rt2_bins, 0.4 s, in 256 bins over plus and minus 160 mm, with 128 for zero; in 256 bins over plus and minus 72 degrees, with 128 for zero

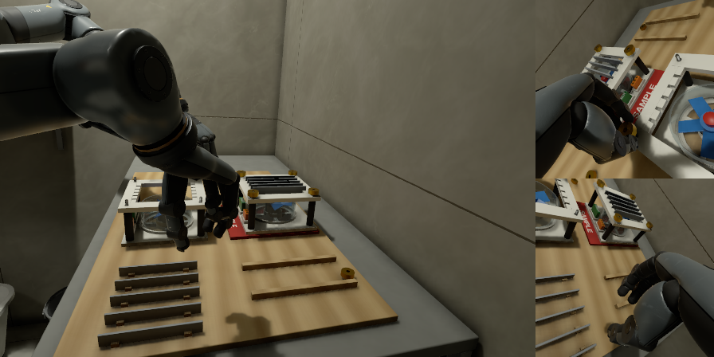R 518 -193 970, 0 0 -100, 76 65 0, 38, tips 16 20 123, 26 74 124, 6 74 125, -13 40 67. L 532 180 948, 0 1 -100, -87 49 1, 15, tips 17 -32 123, 25 -65 124, 6 -64 124, -13 -42 57. Base. Camera 496 -574 1171, 27 91 -31, 96 -26 7

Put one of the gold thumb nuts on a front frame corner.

0 128 128 128 128 128 128 154 128 128 128 128 128 128 128 128 128 128 128 128 129 128 122 128 128 128 253 128 128 128 128 128 128 128 128 128 128 128 128 128 128 128
